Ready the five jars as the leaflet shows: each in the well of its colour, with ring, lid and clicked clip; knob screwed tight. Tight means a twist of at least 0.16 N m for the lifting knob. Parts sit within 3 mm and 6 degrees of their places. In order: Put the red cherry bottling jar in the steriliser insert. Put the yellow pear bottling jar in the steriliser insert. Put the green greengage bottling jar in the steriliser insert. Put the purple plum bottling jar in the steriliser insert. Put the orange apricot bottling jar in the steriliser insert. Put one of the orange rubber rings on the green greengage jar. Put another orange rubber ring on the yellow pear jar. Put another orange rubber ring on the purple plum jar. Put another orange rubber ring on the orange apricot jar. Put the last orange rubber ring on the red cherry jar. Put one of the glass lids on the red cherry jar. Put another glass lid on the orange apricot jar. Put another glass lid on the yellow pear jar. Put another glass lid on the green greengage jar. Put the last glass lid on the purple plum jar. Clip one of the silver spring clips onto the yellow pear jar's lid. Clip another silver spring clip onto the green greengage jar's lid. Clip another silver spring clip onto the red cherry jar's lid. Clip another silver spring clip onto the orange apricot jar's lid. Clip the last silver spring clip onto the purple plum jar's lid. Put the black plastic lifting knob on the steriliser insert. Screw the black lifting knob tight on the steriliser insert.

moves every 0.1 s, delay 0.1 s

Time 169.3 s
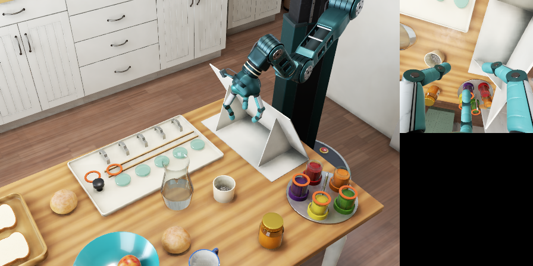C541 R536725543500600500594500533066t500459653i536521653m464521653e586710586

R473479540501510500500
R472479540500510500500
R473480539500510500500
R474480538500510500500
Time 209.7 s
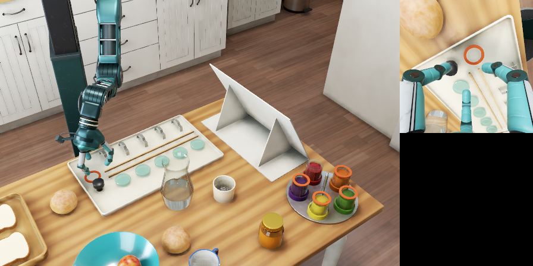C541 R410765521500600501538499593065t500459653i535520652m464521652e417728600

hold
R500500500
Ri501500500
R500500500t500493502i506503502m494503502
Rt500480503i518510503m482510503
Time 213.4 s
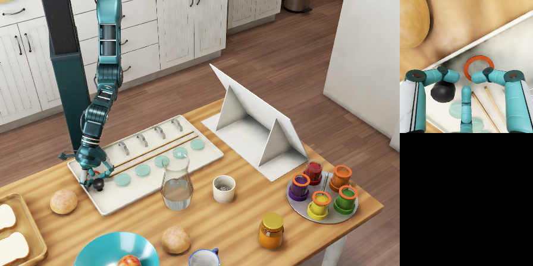C541 R410785520500600501538500593023t500479637i516509636m484510636e417730602

R501508500t500502500i500500501m500500501
Rt500503499i497498498m503498498
Rt500501502i503502502m497502502
hold
hold
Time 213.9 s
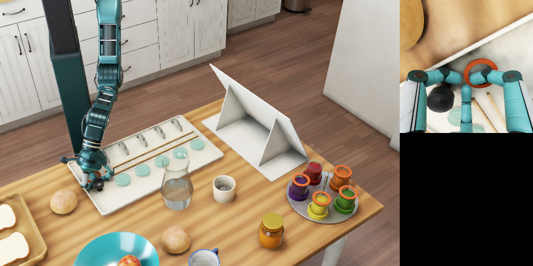C541 R410788520500600500538500593017t500481635i514508635m486508635e417730603

Rt500501501i500500501m500500501
Rt500505501i496498501m504498501
hold
Rt500505500i496498500m504498500
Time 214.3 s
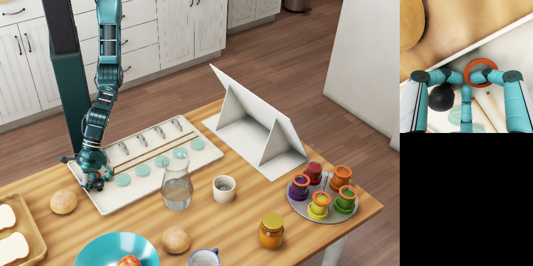C541 R410787520500600500538500593017t500483636i515508636m485508636e417730603

Rt500504500i496497500m504497500
Rt500504500i496497500m504498500
Rt500499500i499500500m501500500
R500500501t500501498i497498497m503498497
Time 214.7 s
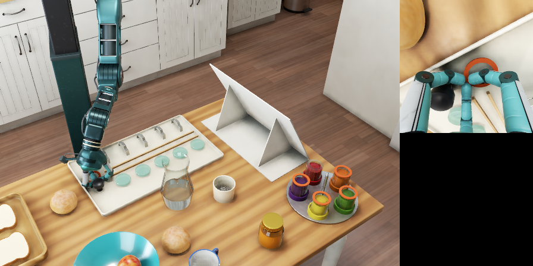C541 R410787520500600500538500593008t500489637i511506637m489506637e417730603

R500496501t500502497i495497496m504498496
R499490500
R499486500
R500481500t500502499
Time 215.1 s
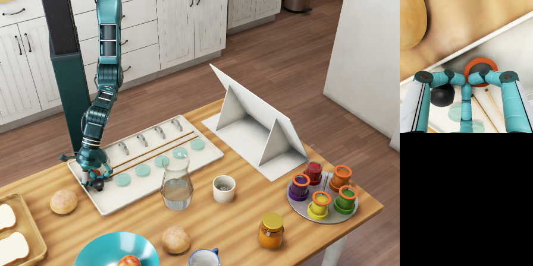C541 R410785520500600500538500593008t500489636i511506637m489506636e417730603

R501474500
R505463499
R510454498500499500500
R518451498500497500500
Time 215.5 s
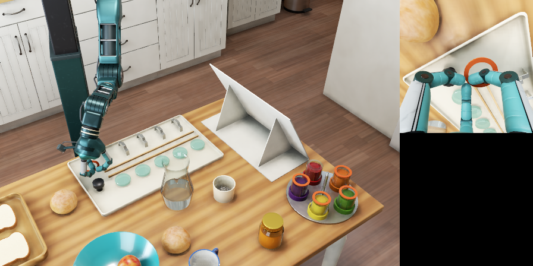C541 R411772520500600500538501593008t500489636i511506637m489506636e417729602

R525452498501495500500
R530453498501494500500
R531453498501494500500
R530453498501494500500
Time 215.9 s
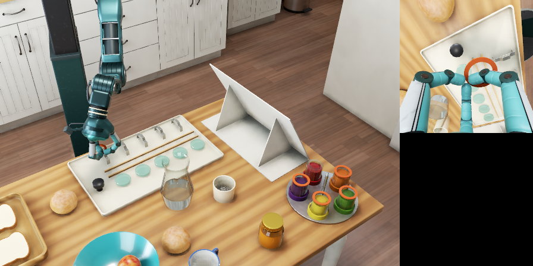C541 R422751520500600500531501595008t500489636i511507637m490506636e421725596

R530452497501494499500
R530452497500494499500
R531453498500494500500
R531453498501494500500
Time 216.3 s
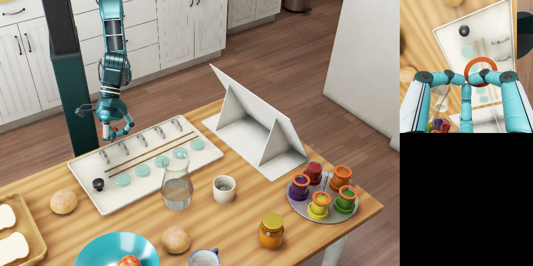C541 R433733519500600500524500597008t500489636i511507637m490506636e428716588

R531453497501494500500
R530454497500494500500
R529455498500495500500m504498498
R524462499500496499500m504499498
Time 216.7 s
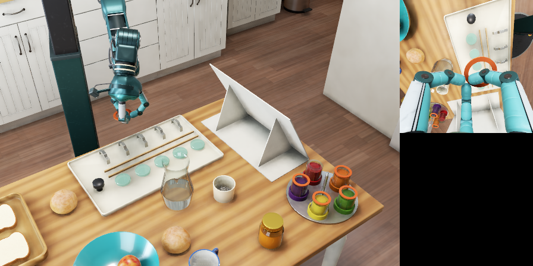C541 R448711518500600500514500599008t500489636i511507637m490506636e437703580

R518471499500496499500
R510484499
R504494500m503499498
R500499500m503499498
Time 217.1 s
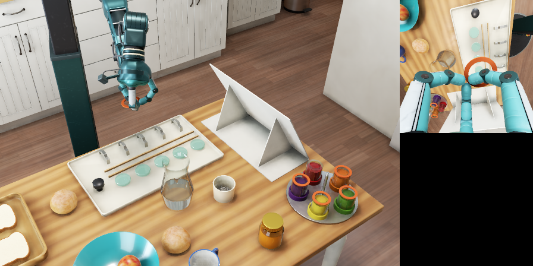C541 R455701518500600500509500600008t500489636i511507637m490506636e442693576

Ri495497496m503499498
Rm503499498
B502500504
B507500514
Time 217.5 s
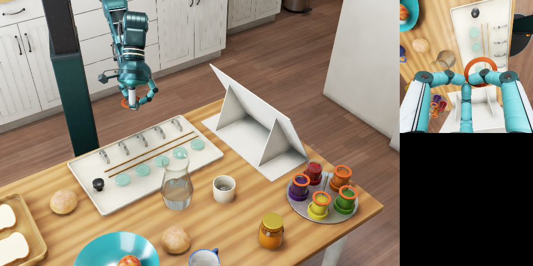C541 R455701518500600500510500600008t500489636i511507637m490506636e442693576

B514500526
R504500502500500501500 B521501539
B527501550
B532502558
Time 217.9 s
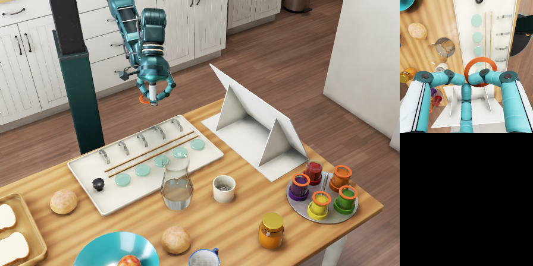C541 R472701526500600500500500600008t500489636i511507637m490506636e452693581

Rm503499499 B537502565
Rm503499499 B540502572
R501500502m503499499 B541503576
Ri494497495m503499498 B542503579
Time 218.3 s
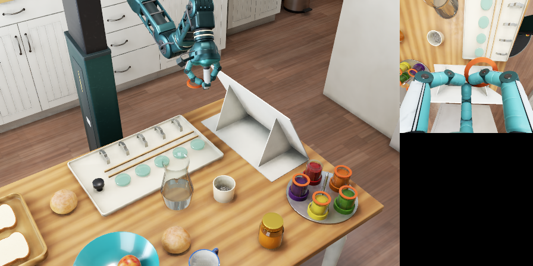C541 R509701549500600500481500598007t500489636i511507637m490506636e477693598

Rm503499498 B542503577
Rm503499498 B541503574
R499499500m503499498 B538503571
Rm503500498 B535502564
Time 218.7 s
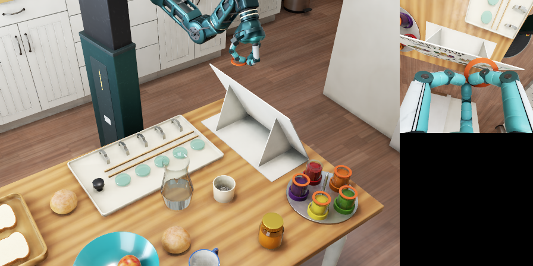C541 R545701584500600500459500591007t500489636i511507636m490506636e503693625

R498499499m503500498 B530502555
Rm503500498 B525501545
Rm503500498 B519501534
Rm503500498 B512501522
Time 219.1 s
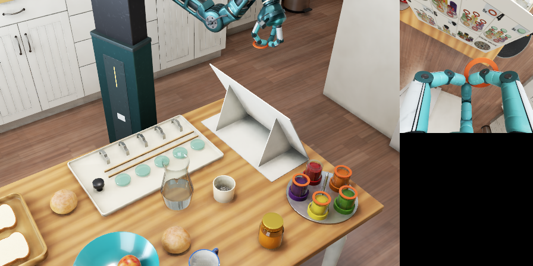C541 R564701612500600500445500584008t500489636i511507636m490506636e517693648

R498500497m503500499 B505501510
Rm503500499 B503501500
Rm503500499 B505500494
Rm503500498 B509500488
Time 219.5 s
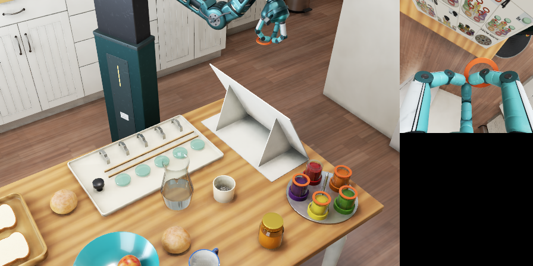C541 R567701617500600500443500582008t500489636i511507636m490506636e520693653

Rm503500498 B513500482
Rm503500498 B518500476
Rm503500499 B522500470
R500500499m503500499 B526500465
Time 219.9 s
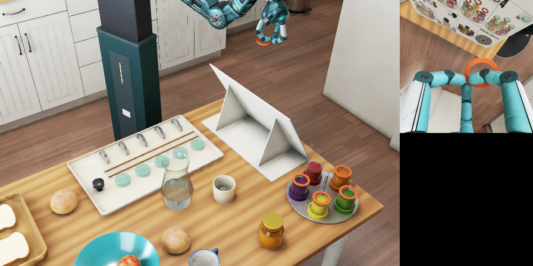C541 R567701616500600500447500585008t500489636i511507636m490506636e522693654

Rm503500499 B529499459
Rm503500499 B533499453
Rm503500498 B537498449
Rm503500498 B541498446
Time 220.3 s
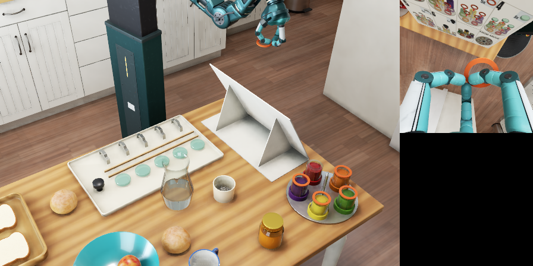C541 R566701611500600500458500591008t500489636i511507636m490506636e526693655

R500500500m503500498 B544498442
Rm503500499 B547497438
Rm503500499 B550497432
Rm503500499 B553496430
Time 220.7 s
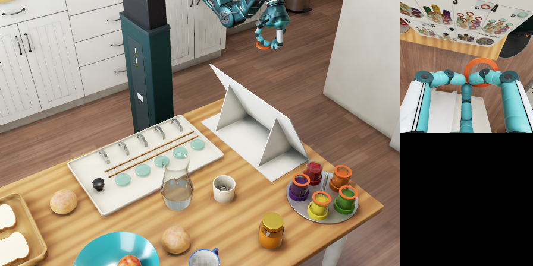C541 R565701605500600500474500597008t500489636i511507636m490506636e532693656

Rm503500498 B555496427
Rm504500498 B557495425
Rm504500498 B560495423
Rm503500499 B562495421
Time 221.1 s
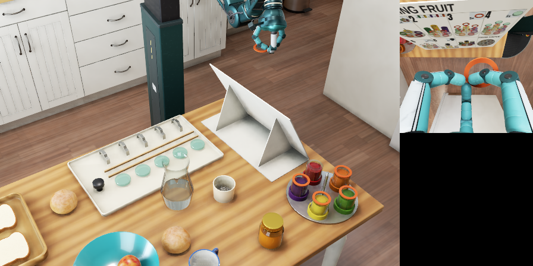C541 R562701599500600500496500600008t500489636i511507636m490506636e540693655

Rm503500499 B564495419
Rm503500499 B565494417
Rm504500498 B566494416
Rm504500498 B567494416
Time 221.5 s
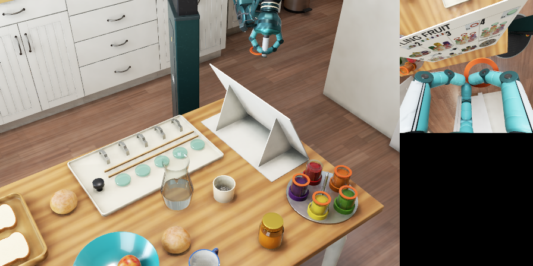C541 R557701592500600500520500598008t500489636i511507636m490506636e550693652

Rm504500498 B568494416
Rm504500498 B569494414
Rm504500498 B569494414
R500500499m504500498 B568494414
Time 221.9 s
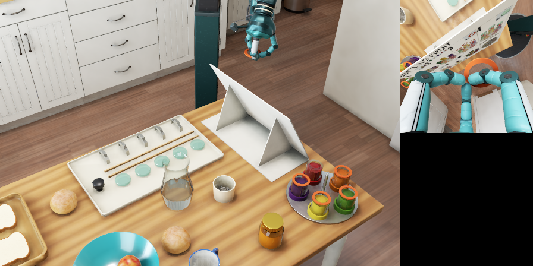C541 R550701587500600500545500589008t500489636i511507636m490506636e559693647

Rm504500498 B568494414
Rm504500498 B568494414
Rm504500498 B567494416
Rm504500498 B566494417
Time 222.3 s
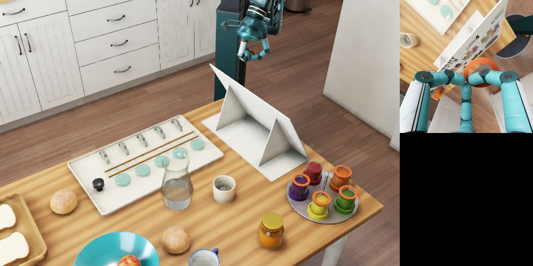C541 R543700584500600500566500575008t500489636i511507636m490506636e566693639

Rm504500498 B564494419
Rm504500498 B563494421
Ri494497496m504500498 B561495424
Rm504500498 B559495427
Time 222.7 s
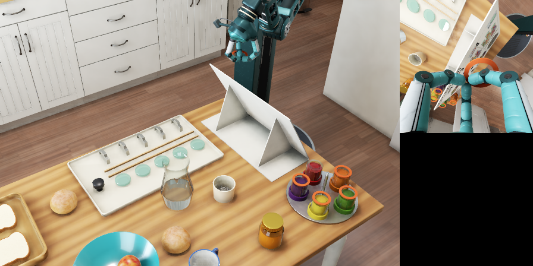C541 R536700583500600500581500559008t500489636i511507636m490506636e571693630

Rm504500498 B557495429
Rm504500498 B555495432
Rm504500498 B552496437
Rm504500498 B549496442
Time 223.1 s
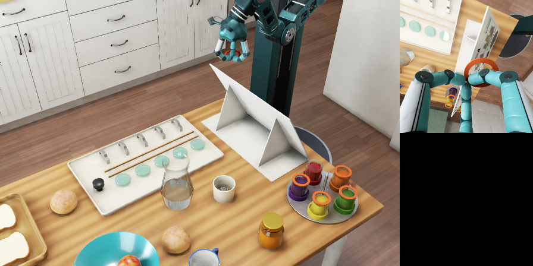C541 R527700583500600500593500537008t500489636i511507636m490506636e573693622

R500500500m504500498 B546497446
Rm504500498 B543497451
Rm504500498 B539498455
R500500500m504500498 B536498459
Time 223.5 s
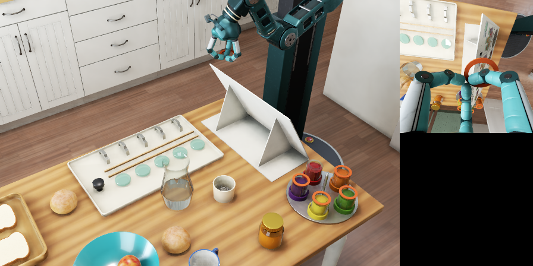C541 R522701585500600500598500520008t500489636i511507636m490506636e574693614

Rm504500498 B532498464
Rt500501499m504500498 B529499469
Rm504500498 B525499475
Rm504500498 B521499479
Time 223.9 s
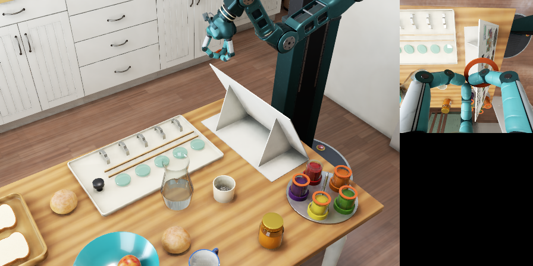C541 R519701586500600500600500509008t500489636i511507636m490506636e573693609

Rm504500498 B517499483
R500500500m504500498 B513500487
Rm504500498 B509500491
Rm504500498 B505500494
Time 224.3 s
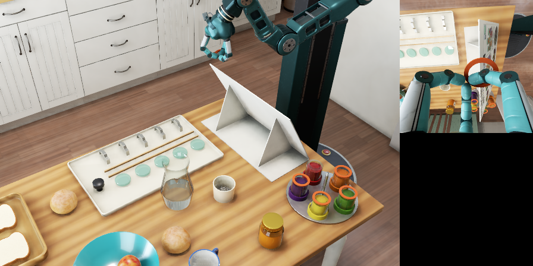C541 R517701586500600500600500503008t500489636i511507636m490506636e574693606

Rm504500498
Rm504500498
Rm504500498
Rm504500498
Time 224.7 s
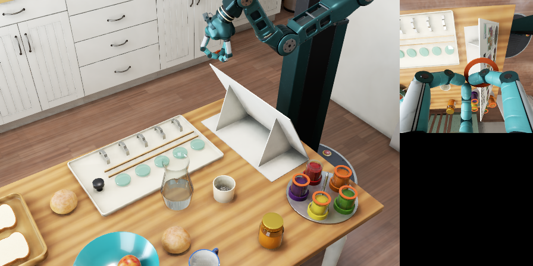C541 R517701586500600500600500502008t500489636i511507636m490506636e574693605

Rm504500498
Rm504500498
Rm504500498
Rm504500498
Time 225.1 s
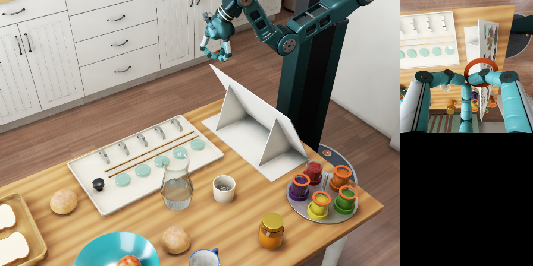C541 R517701586500600500600500502008t500489636i511507636m490506636e574693605

Rm504500498
Rm504500498
R501500499m504500498
R506501490500501500500m504500498
R512502479m504500498
R519503466500502500500m504500498
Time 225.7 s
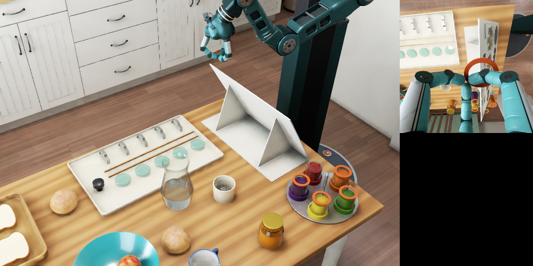C541 R518701585500600500600500501008t500489636i511507636m490506636e574693604

R524504456500503500500m504500498
R527505452501503500500m504500498
R528506451501503500500m504500498
R527506452500503500500m504500498
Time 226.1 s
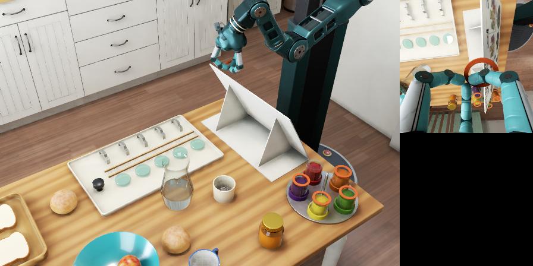C541 R528703568500600500600500498008t500489636i511507636m490506636e581694593

R527505452499503500500m504500498
R527505451500503500500m504500498
R527505451500503500500m504500498
R528505451500503500500m504500498
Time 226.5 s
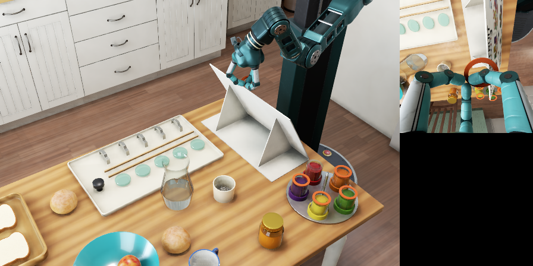C541 R540705547500600500600500493008t500489636i511507636m490506636e590692581

R528505452499503500500m504500498
R528507452499503500500m504500498
R528508453500503500500m504500498
R531511456500503500500m504500498
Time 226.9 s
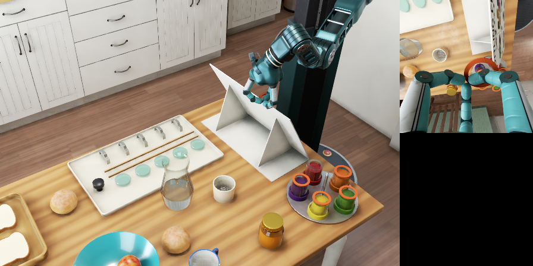C541 R552708527501600500599499489008t500489636i511507636m490506636e600686571

R534515459499504500500m504500498
R536523467499505501500m504500498
R537530476500506501500m504500498
R536538488500508500500m504500498
